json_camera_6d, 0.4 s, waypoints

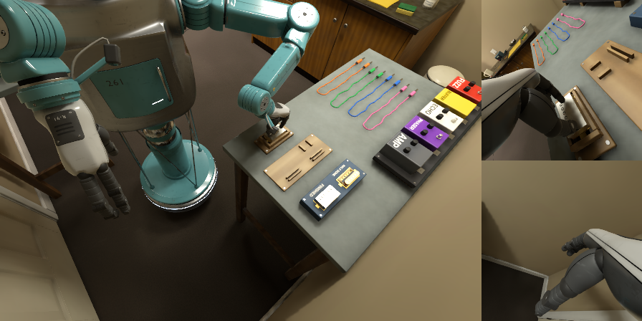R -208 29 392, 0 53 85, 36 79 -49, 96, tips 15 -12 123, 21 106 124, 4 106 125. L 124 -108 823, 0 53 85, -74 57 -35, 25, tips 15 -19 124, 15 -74 125, 6 -44 74. Base. Camera 700, 1 -53 -85
{"right": {"position": [-0.208, 0.029, 0.392], "rotation": [0.931, -0.308, 0.195, 0.365, 0.793, -0.489], "gripper": 0.096, "thumb": [0.015, -0.012, 0.123], "index": [0.021, 0.106, 0.124], "middle": [0.004, 0.106, 0.125]}, "left": {"position": [0.124, -0.108, 0.823], "rotation": [0.670, 0.628, -0.396, -0.742, 0.570, -0.353], "gripper": 0.025, "thumb": [0.015, -0.019, 0.124], "index": [0.015, -0.074, 0.125], "middle": [0.006, -0.044, 0.074]}, "base": [0.000, 0.000, 0.000]}

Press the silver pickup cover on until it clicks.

{"right": {"position": [-0.206, 0.030, 0.392], "rotation": [0.931, -0.307, 0.196, 0.365, 0.793, -0.487], "gripper": 0.096, "thumb": [0.015, -0.012, 0.123], "index": [0.021, 0.106, 0.124], "middle": [0.004, 0.106, 0.125]}, "left": {"position": [0.124, -0.116, 0.810], "rotation": [0.669, 0.635, -0.387, -0.744, 0.566, -0.357], "gripper": 0.044, "thumb": [0.015, -0.005, 0.124], "index": [0.015, -0.090, 0.125], "middle": [0.006, -0.044, 0.075]}, "base": [0.000, 0.001, 0.000]}
